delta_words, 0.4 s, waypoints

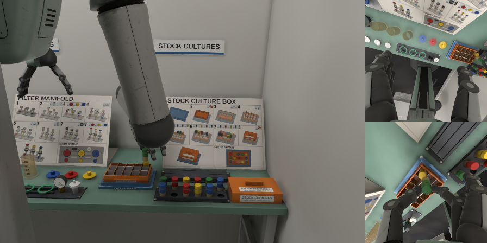R -131 400 898, 0 100 0, 69 0 -72, 17, tips 0 -18 145, 23 78 145, 0 17 146, -23 79 145. L -463 195 901, 0 100 0, 98 0 19, 126, tips 0 76 145, 23 -74 147, 0 -74 147, -23 -74 147. Base. Camera 529, 0 32 95, 100 -1 0

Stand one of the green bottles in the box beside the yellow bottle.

R left 31 down 16 away 15 tipaway 0 close 14t500508497i500499500m500487496r500498500 L right 0 tipaway 0 B500500500
